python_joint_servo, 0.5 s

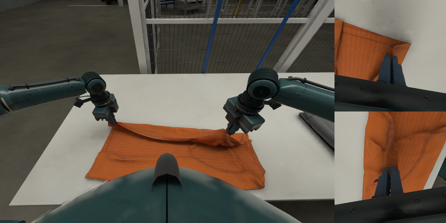R joints 67 60 -72 124 79 -94 -48, 372 -232 937, 1 1 -100, -94 -33 -1, 4. L joints 80 50 -96 97 82 -78 -43, 468 246 869, 0 1 -100, 100 -3 0, 3. Torso joints 410. Base. Head 0 48. Camera 108 0 1336, 67 0 -74, 0 -100 0
right.servo_j([1.177, 1.046, -1.262, 2.160, 1.386, -1.638, -0.832])
right.gripper.move(0.004)
left.servo_j([1.399, 0.867, -1.680, 1.700, 1.425, -1.356, -0.747])
left.gripper.move(0.003)
torso.move(0.410)
base.move(0.000, 0.000, 0.000)
head.move(-0.002, 0.839)

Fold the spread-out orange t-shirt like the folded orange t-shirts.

right.servo_j([1.279, 0.964, -1.209, 1.997, 1.462, -1.733, -0.949])
right.gripper.move(0.000)
left.servo_j([1.420, 0.827, -1.659, 1.627, 1.453, -1.385, -0.787])
left.gripper.move(0.001)
head.move(-0.003, 0.839)
